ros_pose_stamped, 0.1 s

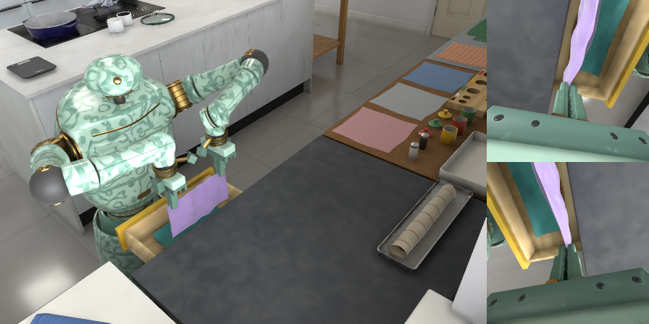R 456 -65 892, 0 -1 -100, 100 2 0, 2. L 454 135 891, 0 -1 -100, -100 -1 0, 2. Base. Camera 1297 -563 1734, -58 55 -60, 72 69 -6
right_pose: {position: {x: 0.4561, y: -0.0649, z: 0.8916}, orientation: {x: 0.701, y: 0.713, z: -0.003, w: 0.002}}
right_gripper: {position: 0.0023}
left_pose: {position: {x: 0.4537, y: 0.1349, z: 0.8913}, orientation: {x: 0.712, y: -0.702, z: 0.001, w: 0.004}}
left_gripper: {position: 0.0024}
base: {forward: 0.0000, left: 0.0000, turn_left: 0.000}

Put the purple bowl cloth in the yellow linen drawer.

right_pose: {position: {x: 0.4578, y: -0.0649, z: 0.8640}, orientation: {x: 0.701, y: 0.713, z: -0.002, w: 0.002}}
right_gripper: {position: 0.0000}
left_pose: {position: {x: 0.4563, y: 0.1350, z: 0.8637}, orientation: {x: 0.712, y: -0.702, z: 0.002, w: 0.003}}
left_gripper: {position: 0.0000}
